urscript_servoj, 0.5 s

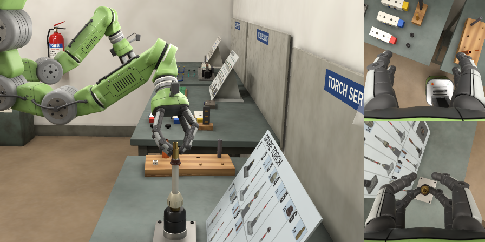R joints 24 -6 72 58 97 132 -86, 468 -519 1033, -1 -59 -80, -100 2 0, 29, tips 18 -22 147, 18 23 146, -18 15 147, -18 -13 147. L joints 13 -22 94 64 60 -140 134, 535 274 1095, 46 0 -89, 0 -100 0, 126, tips 18 74 147, 18 -74 147, -18 -74 147, -18 74 147. Torso joints 714. Base. Camera 177 -1447 1363, 30 92 -26, 95 -31 1
servoj([0.4187, -0.1001, 1.2493, 1.0103, 1.6961, 2.3077, -1.4949]) # right
rq_move(197) # right
set_thumb([0.018, -0.022, 0.147]) # right
set_index([0.018, 0.023, 0.146]) # right
set_middle([-0.018, 0.015, 0.147]) # right
set_ring([-0.018, -0.013, 0.147]) # right
servoj([0.2222, -0.3857, 1.6333, 1.1240, 1.0478, -2.4415, 2.3436]) # left
rq_move(0) # left
set_thumb([0.018, 0.074, 0.147]) # left
set_index([0.018, -0.074, 0.147]) # left
set_middle([-0.018, -0.074, 0.147]) # left
set_ring([-0.018, 0.074, 0.147]) # left
set_torso([0.714])
set_base([0.000, 0.000, 0.0000])

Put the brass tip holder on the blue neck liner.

servoj([0.4038, -0.0399, 1.2356, 0.9284, 1.5982, 2.3832, -1.4221]) # right
rq_move(196) # right
set_index([0.018, 0.023, 0.147]) # right
set_middle([-0.018, 0.012, 0.145]) # right
set_ring([-0.018, -0.011, 0.144]) # right
servoj([0.2217, -0.3855, 1.6345, 1.1229, 1.0484, -2.4426, 2.3447]) # left
set_base([0.000, 0.000, 0.0001])
